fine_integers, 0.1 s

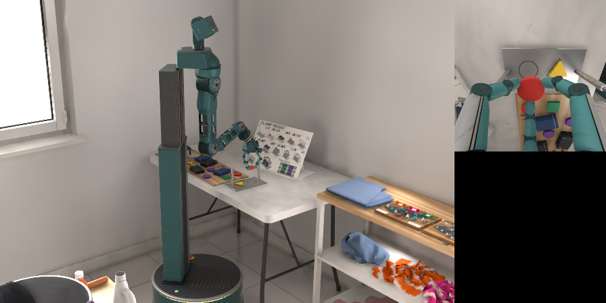R 279 233 107, 0 0 -100, -97 -23 0, 45, tips 0 -29 152, 28 16 152, -27 16 152. Base. Camera 601 -2987 1288, -13 94 -32, 99 14 0
27932,23290,10746,24583,-19530,-17,4488,0,-2939,15199,2753,1589,15193,-2689,1552,15200,0,0,0

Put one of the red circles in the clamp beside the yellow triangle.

28638,23292,8940,24497,-19637,-17,3028,0,-2008,14898,1543,942,14769,-1491,911,14772,1,0,3
